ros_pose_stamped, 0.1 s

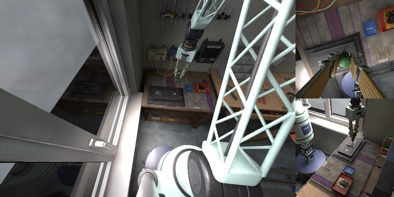R 715 7 274, 0 0 -100, -40 -92 0, 31. Camera 49 216 882, 54 5 -84, 9 -100 0
pose: {position: {x: 0.7145, y: 0.0067, z: 0.2745}, orientation: {x: 0.979, y: -0.205, z: 0.000, w: 0.002}}
gripper: {position: 0.0305}

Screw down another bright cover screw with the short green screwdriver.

pose: {position: {x: 0.7134, y: 0.0303, z: 0.2744}, orientation: {x: 0.999, y: -0.033, z: 0.000, w: 0.000}}
gripper: {position: 0.0000}
